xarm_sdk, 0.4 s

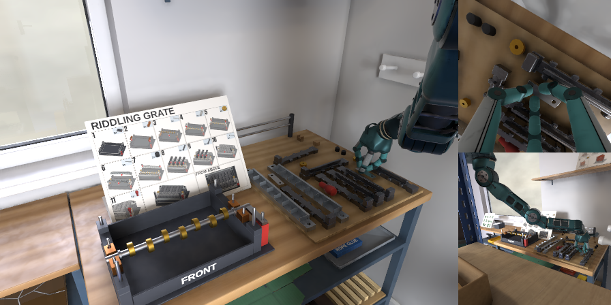R 593 -268 33, 23 7 -97, -92 -30 -24, 13, tips 0 -12 150, 14 8 151, -14 8 151. Base. Camera -205 324 562, 87 -15 -46, -18 -98 -1
arm.set_servo_cartesian([593.2, -268.1, 33.1, -166.2, -0.2, -72.1])
arm.set_gripper_position(77)
arm.move_thumb(0.0, -12.2, 150.0)
arm.move_index(14.5, 8.3, 151.2)
arm.move_middle(-13.9, 8.0, 151.3)
base.move(0.0, 0.0, 0.0)

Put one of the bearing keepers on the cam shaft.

arm.set_servo_cartesian([593.2, -268.3, 32.9, -166.1, -0.1, -72.1])
arm.set_gripper_position(173)
arm.move_thumb(0.0, -22.6, 152.1)
arm.move_index(20.0, 11.4, 152.2)
arm.move_middle(-20.5, 11.6, 152.3)
